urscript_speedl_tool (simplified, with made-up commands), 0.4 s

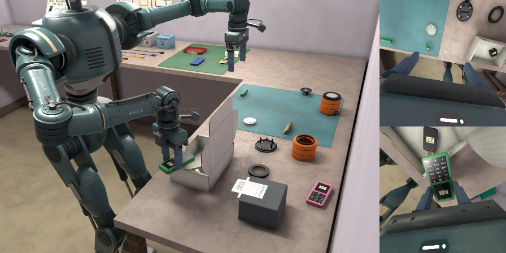R -82 620 877, 1 100 -1, 65 -1 -76, 49. L 155 450 1254, 0 100 0, -46 0 -89, 110. Base. Camera 738, -2 49 87, 100 5 0

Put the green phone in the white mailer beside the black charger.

right: speedl(in_tool([0.200, -0.116, 0.006, 0.00, 0.00, 1.37]), a=5)
right: rq_move(168)
left: speedl(in_tool([0.000, 0.000, 0.000, 0.00, 0.00, 0.00]), a=5)
left: rq_move(0)
set_base([0.000, 0.000, 0.000])
